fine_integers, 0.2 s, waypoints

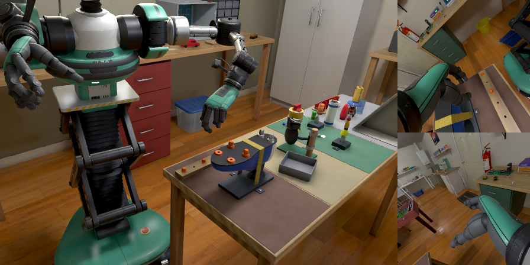R 527 -187 409, 63 56 -54, 70 -72 6, 96, tips 15 -12 123, 21 106 124, 4 106 125, -13 107 122, -28 104 102. L 410 258 175, -1 0 -100, -24 97 0, 31, tips 15 -24 124, 24 -70 126, 6 -70 125, -10 -40 66, -22 -39 59. Base. Camera 1136 -254 614, -75 47 -46, 51 86 5
52689,-18730,40853,-23081,-9844,-13061,9600,1496,-1203,12307,2111,10564,12424,395,10632,12533,-1254,10667,12163,-2813,10436,10223,40983,25822,17475,3778,-31088,-34,3088,1506,-2376,12444,2370,-6957,12564,622,-6969,12526,-981,-4024,6572,-2153,-3939,5940,0,0,0

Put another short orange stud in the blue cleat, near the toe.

52675,-18726,40876,-23105,-9828,-13048,9600,1492,-1201,12307,2112,10562,12425,393,10631,12533,-1256,10666,12164,-2815,10435,10224,38158,25670,11689,12192,-28839,-57,3027,1506,-2413,12493,2370,-6975,12567,610,-6897,12512,-984,-4011,6531,-2127,-3940,5881,41,-37,1
